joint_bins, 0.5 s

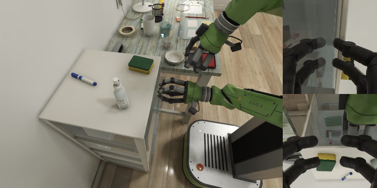R joints -34 -54 58 105 132 108 87, 362 -79 289, 41 0 -91, 0 100 0, 30, tips 18 -23 130, 18 23 131, -18 23 130, -18 -23 130. L joints -60 -29 53 27 53 76 110, 449 -11 190, 100 0 -8, 8 0 100, 10, tips 18 11 143, 18 -14 145, -18 -14 145, -18 12 143. Torso joints 792. Camera 423 334 656, 18 -55 -82, -97 -22 -7

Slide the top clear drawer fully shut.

128 128 128 128 128 128 128 62 128 128 128 128 128 128 128 128 128 128 128 128 138 135 124 127 125 118 132 0 128 128 128 128 128 128 128 128 128 128 130 129 128
